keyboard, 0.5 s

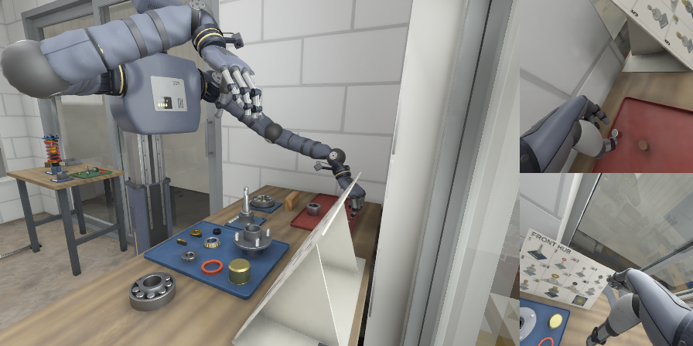R -49 7 541, 0 100 0, 74 0 -67, 96, tips 15 -12 123, 21 106 124, 4 106 125, -13 107 122, -28 104 102. L 333 369 870, 0 100 -1, -43 1 90, 14, tips 16 -26 125, 15 -68 126, 6 -43 74, -10 -40 66, -22 -40 59. Base. Camera 426, 0 24 97, 100 -2 0

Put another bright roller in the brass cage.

L> d1 f17
